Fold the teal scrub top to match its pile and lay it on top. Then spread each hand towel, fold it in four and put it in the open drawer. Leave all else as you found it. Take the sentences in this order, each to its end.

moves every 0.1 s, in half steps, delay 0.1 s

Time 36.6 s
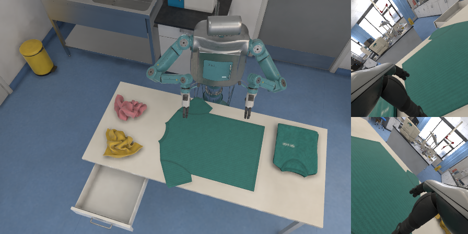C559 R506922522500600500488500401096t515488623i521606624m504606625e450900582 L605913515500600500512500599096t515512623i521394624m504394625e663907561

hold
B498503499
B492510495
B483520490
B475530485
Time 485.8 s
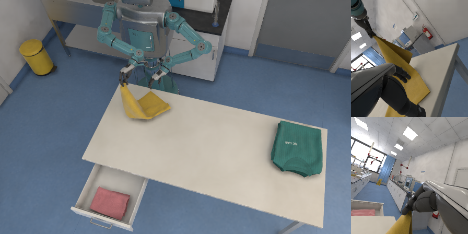C559 R405882546486570430432442454000t501557619i519531617m511559628e367848627 L445947593479596479566530569080t515501624i521406625m504406625e534871614

L487538497503484495500
L486536501505484497500e454516468
L482536510508484498500e416484439
L494530501503484497500e385446422
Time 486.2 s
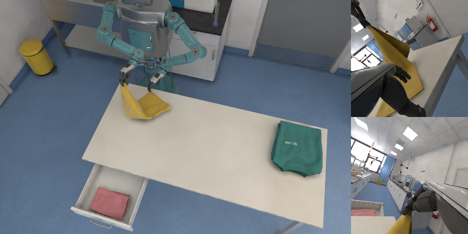C559 R405882546486570430433442454000t501557619i519531617m511559628e367848627 L442955594483597481559525577080t515501624i521406625m504406625e522874606

L506524490499490496500e415460450
L508524490499496496500e466496485
L504528499e497524503
L500526502e503526505
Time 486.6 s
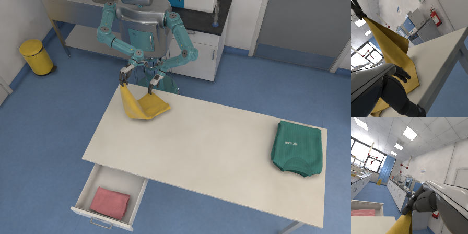C559 R405882546486570430433442454000t501557619i519531617m511559628e367848627 L443961593486597480555524580080t515501624i521406625m504406625e512871600

L500518500e506524509
L500512500e508518508
hold
L500504500500500500500
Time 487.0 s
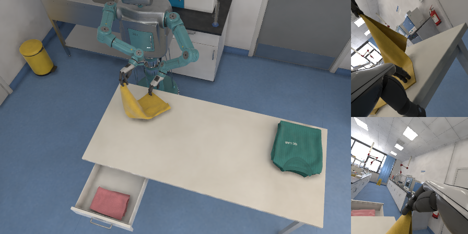C559 R405882546486570430432442454000t501557619i519531617m511559628e367848627 L443963593486597480555524580080t515501624i521406625m504406625e513874601

R503502505 L500504500500500500500
R507502513e500510498 L502502501498502500500e514510509
R510502516e498514499 L507502504e522514513
R509502514e500514498 L508504508500502502500e524512515
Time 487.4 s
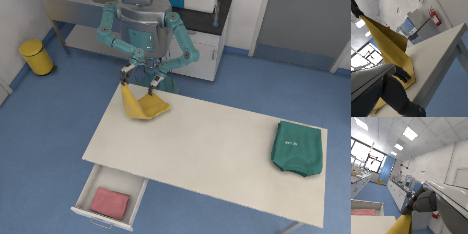C559 R406882548486570430432442455000t501557619i519531617m511559628e366850627 L443964593486597479556526579081t515501624i521405625m504405625e516876603

R509500514e500514498 L510504510499504502500e524510515
R510502516e500514500 L513502511m500501500e524510517
R510502516e502514500 L516502515498502500500e527512518
R510502516e502514500 L516502515499502502500i499502500e527510518
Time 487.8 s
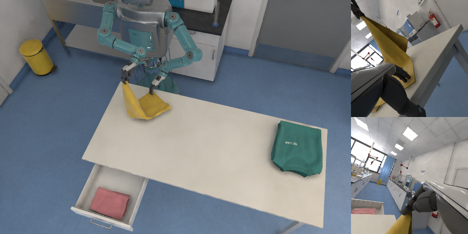C559 R408882551486570430432442454000t501557619i519531617m511559628e366852627 L445964595484596478557527577081t515501624i521405625m504404625e519877605

R510502516e502514500 L520504516499504502500m500502500e529508520
R509500514500502500500e504514499 L521504518e532508523
R509502514e504514499 L523502521498502500500e535510529
R510502516e502514500 L526504523498502500500i500501501e539512534
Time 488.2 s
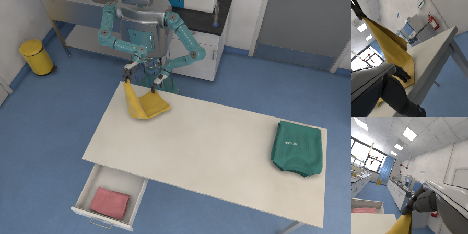C559 R410883555486571431432442455000t501557619i519531617m511559628e367855627 L450964599482596476558529576081t515501624i520406625m504405625e527880611

R510502516e502514500 L528504524499504502500i501501501m500502500e540510538
R507502515e502514500 L528504522e537508537
R504502509e500510500 L518502516m500503500e524504525
Li500503500
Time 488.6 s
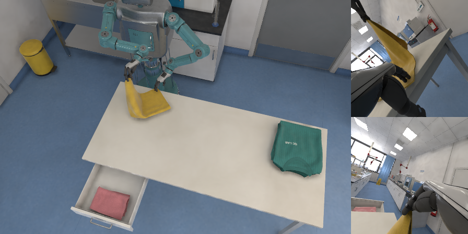C559 R412883558486570430432442455000t501557619i519531617m511559628e367858627 L455964603481595476559531574081t515501624i521405626m504405625e534882618

hold
R500500498
hold
Lm500502501
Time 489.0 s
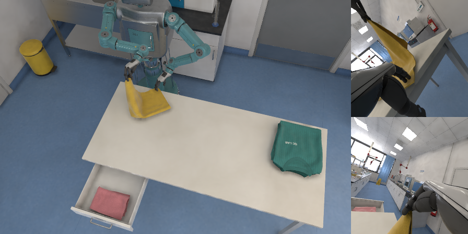C559 R412883558486570430432442455000t501557619i519531617m511559628e367858627 L455964603481595476559531574080t515501624i521406625m504406625e535882618

hold
hold
hold
hold
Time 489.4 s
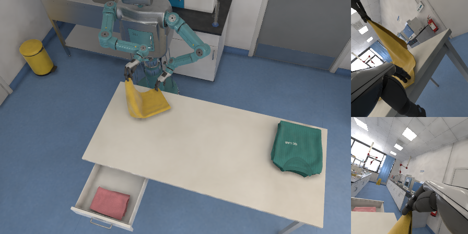C559 R412883558486570430432442455000t501557619i519531617m511559628e367858627 L455964603481595476559531574080t515501624i521406625m504406626e535882618

Lm500502500
hold
hold
hold
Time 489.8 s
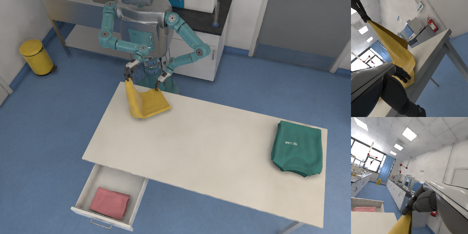C559 R412883558486570430432442455000t501557619i519531617m511559628e367858627 L455964603481595476559531574080t515501624i521406625m504406626e535882618

Li500501500
hold
hold
hold
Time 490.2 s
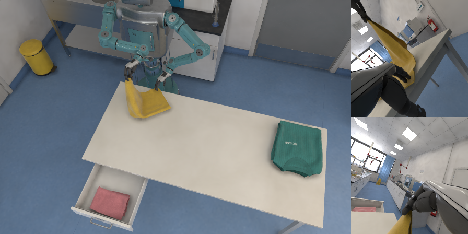C559 R412883558486570430432442455000t501557619i519531617m511559628e367858627 L455964603481595476559531574080t515501624i521406625m504406626e535882618

L500506502495500503500t500495500i500505500m500505500e505514511
L499510504488500509500t500489500i500511500m500510500e507528523
L499508504486500511500t500488500i500513500m500512500e508530527
L499506502487500513500t500488500i500513500m500512500e507526523
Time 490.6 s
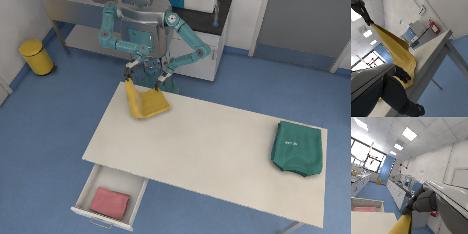C559 R412883558486570430432442455000t501557619i519531617m511559628e367858627 L454965603476592469557540572065t515492624i521413625m504411626e536886622

L498506499486500511500t500489500i500513500m500512500
L495504497484500512500t500490500i500512500m500512500
L495502497484500512500t500492500i500505500m500512499
L495502497486500511500t500498500i500505500m500506499
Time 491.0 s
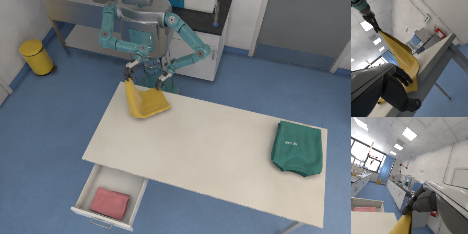C559 R412883558486570430432442455000t501557619i519531617m511559628e367858627 L453965602468585459553553566041t515480624i521425625m504422626e536890624

L495500495486500511500t500498500i500504500m500506499
L493498496485500514500t500495499i500505499m500503499
L493498496485500514500t500499500i500502500m500502500
L495500495484500512500t500496500i500503500m500501500
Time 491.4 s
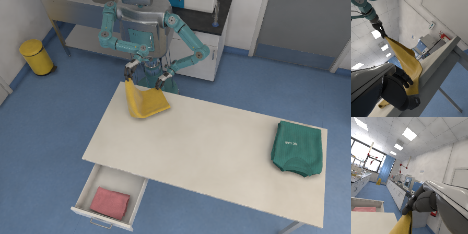C559 R412883558486570430432442455000t501557619i519531617m511559628e367858627 L452964601461578451549563561034t515477624i521429625m504427625e534893625

L495500495484500512500t501489498i500508499m500504499
L495500495484500512500t500501500i500499500m500501500
L495502497484500512500
L495502497485500514500
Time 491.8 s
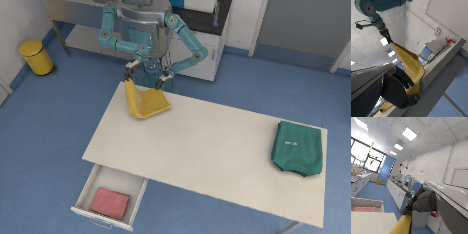C559 R412883558486570430432442455000t501557619i519531617m511559628e367858627 L450964600455568443543573553027t516473624i521432625m504429625e532897625

L495502497487500513500
L497502497486500511500
L498500499491500506500
hold
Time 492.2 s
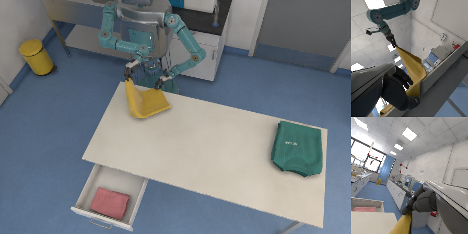C559 R412883558486570430432442455000t501557619i519531617m511559628e367858627 L449964599449558436536582545034t515477624i521429625m504429625e528902626

hold
hold
L497494495t500496500i500504500m500504500
L491488490
L490482490t500496500i500504500m500504500
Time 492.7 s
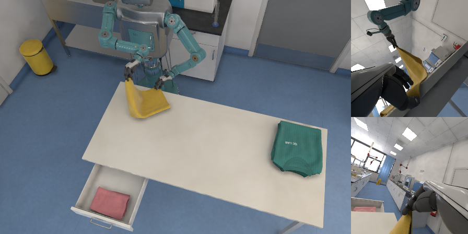C559 R412883558486570430432442455000t501557619i519531617m511559628e367858627 L449962598449558436536582545028t515475624i521432625m504431625e528902626

L492482494t500496500i500504500m500504500
L495484497i500504500m500504500
L498486499t500496500i500505500m500505500
L498488499t500495500i500505500m500505500
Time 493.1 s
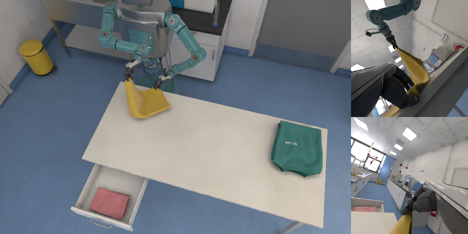C559 R412883558486570430432442455000t501557619i519531617m511559628e367858627 L447959598449558436536582545021t516472624i521436625m504436625e529900626

L500490498i500505500m500505500
Lt500496500i500505500m500505500
Lt500496500i500505500m500505500
L502502500t499496500i500505500m500505500
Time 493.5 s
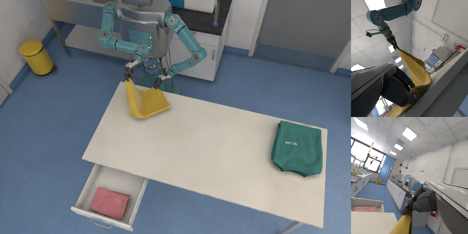C559 R412883558486570430432442455000t501557619i519531617m511559628e367858627 L447958597449558436536582545011t516467624i521442625m504442625e530899625

L502504500t499495500i500505500m500505500
L502506501t500495500i500505500m500505500
L501504504t500494500i500506500m500506500
L501504504t500493499i500507498m500507499
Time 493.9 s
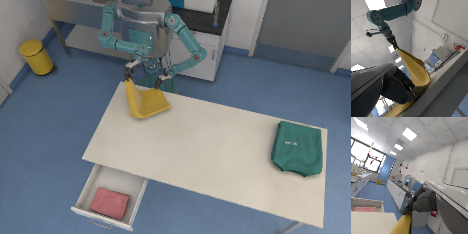C559 R412883558486570430432442455000t501557619i519531617m511559628e367858627 L448959598449558436536582545003t515464625i521447626m504446627e530900626

L502504501t500492499m501508499
Lt501483495i499511496m501507497
Lt503469488i497519492m501510494
L500502500t505459480i496526487m501514491
hold
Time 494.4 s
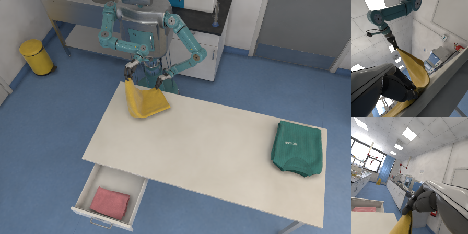C559 R412883558486570430432442455000t501557619i519531617m511559628e367858627 L448959598449558436536582545000t514462626i522451625m504450627e530900626

hold
Lm501514492
Lt506461480
Li496525487
hold
R484496504502506491500 L503484493505502503500e504484493
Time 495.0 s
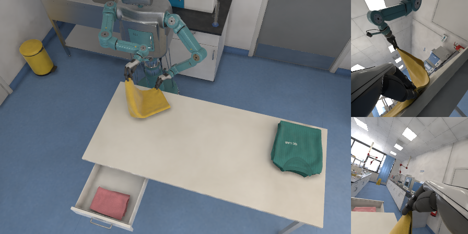C559 R412883558486570430432442455000t501557619i519531617m511559628e367858627 L448959598449558436536582545000t514462626i522450625m503450626e530900626

R465490510504514481500 L503466485510504508500e518466490
R454486513502520475500 L504452481513504511500t506460480e527458492
R452486513502520473500 L504450481515504511500
R454484513504520472500e468494503 L505450478515504511500
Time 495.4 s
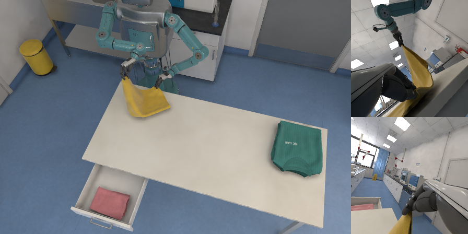C559 R405881560489573433420453462000t501558619i519531617m511559628e363859627 L448952595444559442533580550000t513462626i522450625m503450626e533894624

R453484511504520472500e468472503 L505452478515506511500
R454486513502522473500e466460506 L503452479515506511500
R454488513502522475500e467464508 L503452479515506511500
R454486513504520474500e463466510 L503452477515504511500
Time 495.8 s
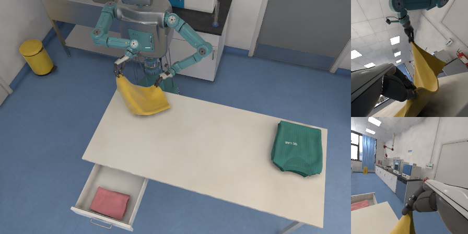C559 R394878563495577436407473476000t501558618i519531617m511559628e354853628 L449940590437561452528576559000t513462625i522450625m503450626e540883625

R454488513504520472500e463474510 L503454477515504511500
R456490512504520472500e465484510 L503452477513504511500
R456490512504520472500e462484513 L503454477512506509500
R456490512504520472500e464488512 L501454477514506509500
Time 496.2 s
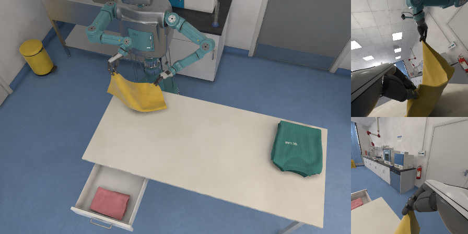C559 R385876566502579438401493489000t501558618i519531617m511559628e346848631 L450931586431561460525571565000t513462625i522450625m503450626e545875628

R456492514504520472500e466494512 L498454476515504511500
R458494514504520474500e464496514 L498452476515504511500
R458494512504520474500e466498514 L500454475515506511500
R460494511504514481500e459494520 L498454476512506509500
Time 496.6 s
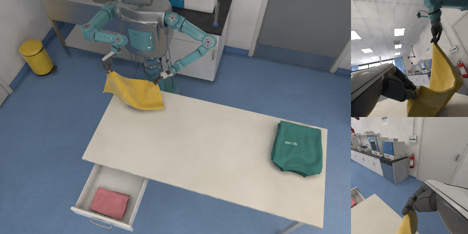C559 R377874568507579439401511502000t501559618i519531617m511559628e340847633 L449922582426559469523566571000t513462625i522450625m503450626e547871630

R458498514503504487500e454484525 L497456476510504506500
R458496514502498491500e455482527 L496452474509502504500
R460496513503496493500e460494524 L496454474509504502500
R461496511503496493500 L496454474509504504500
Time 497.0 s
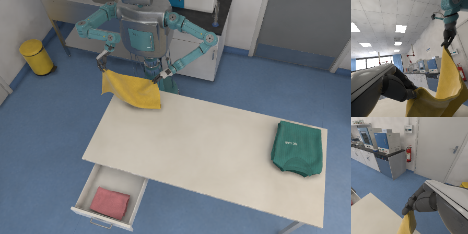C559 R368874571513579440402520505000t501559618i519531617m511559628e331845638 L448912577423558475522561576000t513462625i522450625m503450626e549867631

R461496511504496493500 L498454474507504504500
R460496513504496493500 L496454472507504504500t507461480
R460496513503496493500 L496454472509504504500
R462498513503496493500 L496454472509502504500
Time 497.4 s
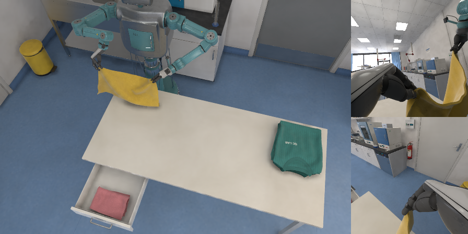C559 R360873574519580443403525503000t501559618i519531617m511559628e323846643 L447903571420558482523557579000t513462625i522451625m503450626e549864632

R462496513503498493500 L495456470507502504500
R464496512504498493500 L495456470507504504500
R464498512504496493500 L495456470509504504500
R464498512503496493500 L495454470509504502500
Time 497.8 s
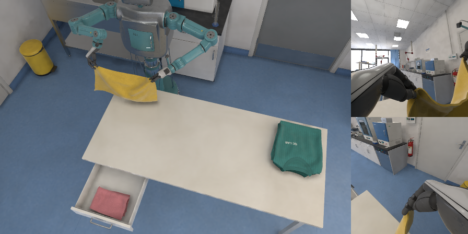C559 R352872577525580446405531501000t501559618i519531617m511559628e314848650 L446892565418556488524552582000t513462625i522451625m503450626e548862630

R462498513503496493500 L495454470507504503500
R464498512502496491500e473500533 L495456468507504504500
R464498512502496491500 L495458468509502504500
R466498514503498493500 L497458468509502504500
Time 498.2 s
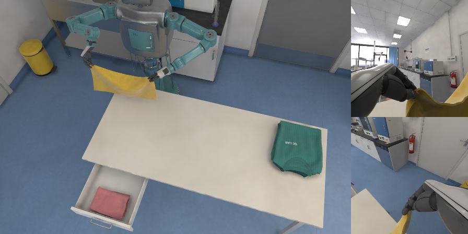C559 R344872579531579447407536498000t501559618i519531617m511559628e308849657 L445883558417555494525548584000t513462625i522451625m503450626e546861627

R466500514503498493500t517522489 L494454466507504504500
R466500512503496493500 L496458466509504504500
R466498512503496493500 L494458466509504504500
R478500509503498495500 L497468478
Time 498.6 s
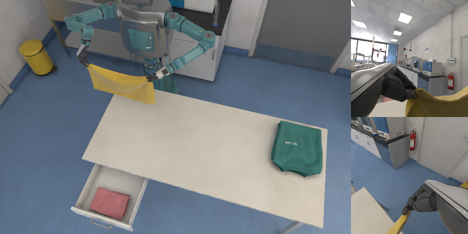C559 R337872582537578450409541497000t501559618i519531617m511559628e304850662 L444873552415553500526543587000t513462625i522451625m503450626e543860622

hold
hold
hold
hold
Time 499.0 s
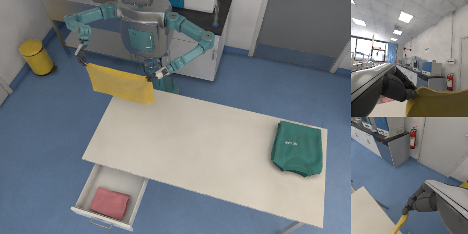C559 R337872583537578450409541497000t501559618i519531617m511559628e304850663 L444872551415552500526542587000t513461625i522451625m503450626e542860621

hold
hold
L500500500
B500502500
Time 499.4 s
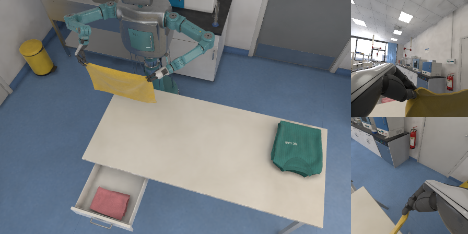C559 R337872583537578450409541497000t501559618i519531617m511559628e304850663 L444872551415552500526542587000t513461625i522451625m503450626e542860621

B503510499
B508524499
B513538498
B515545498
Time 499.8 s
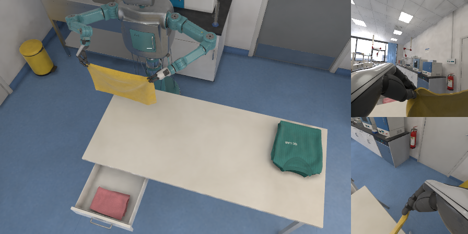C559 R344872578537578450409542497000t501559618i519531617m511559628e312850658 L451871545415552500527543586000t513461625i522451625m503450626e550860615

B514542498
B510531498
B505516499
hold
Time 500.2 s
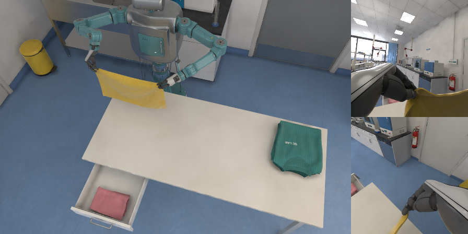C559 R356872569537579450409541498000t501559618i519531617m511559628e323850651 L463872536415552501527542586000t513461625i522451625m503450626e561860607

hold
hold
hold
hold
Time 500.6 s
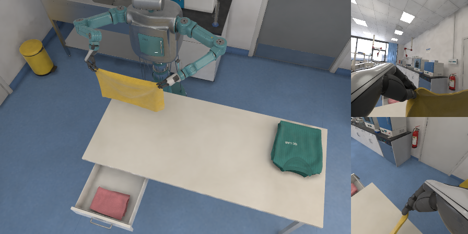C559 R355872570537578450409541498000t501559618i519531617m511559628e324850650 L462872537415552501527543586000t513461625i522451625m503450626e562860607

hold
hold
hold
hold
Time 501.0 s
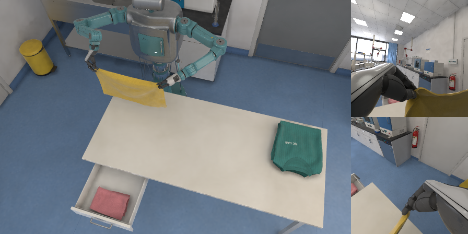C559 R356872570537578450409541498000t501559618i519531617m511559628e324850650 L462872537415552501527543586000t513461625i522451625m503450626e562860607

hold
hold
hold
hold
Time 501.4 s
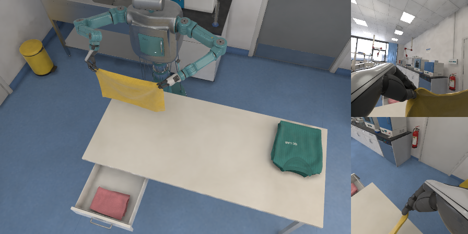C559 R356872570537578450409541498000t501559618i519531617m511559628e324850650 L462872537415552501527543586000t513461625i522451625m503450626e562860607

hold
hold
hold
hold
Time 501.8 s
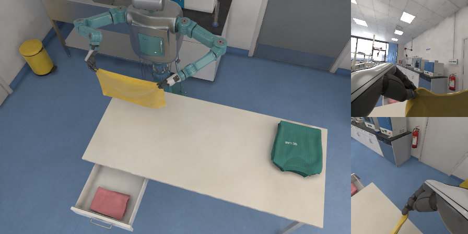C559 R356872570537578450409541498000t501559618i519531617m511559628e324850650 L462872537415552501527543586000t513461625i522451625m503450626e562860607

hold
hold
hold
hold
